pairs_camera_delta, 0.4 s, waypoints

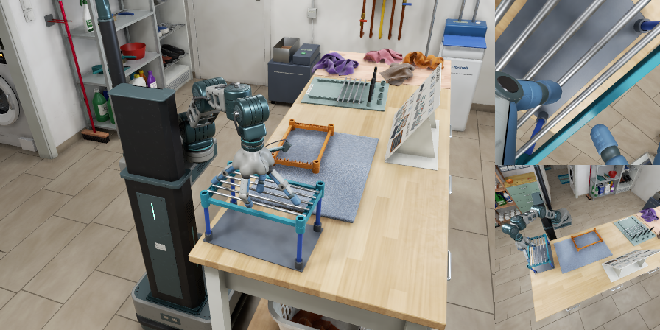R 20 84 1214, 4 84 55, -43 51 -75, 49, tips 0 -35 157, 123 0 138, 0 33 158, -124 0 138. Base. Camera 1812, -4 -84 -55

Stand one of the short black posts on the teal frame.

position x=+62 y=-83 z=+114 rotation rx=+0.0 ry=+0.1 rz=+0.0 grip=-8 thumb thumb_x=+0 thumb_y=+5 thumb_z=+0 index index_x=+0 index_y=+0 index_z=+0 middle middle_x=+0 middle_y=-4 middle_z=+0 ring ring_x=+1 ring_y=+0 ring_z=+0 | base forward=+0 left=+0 turn_left=+0.0
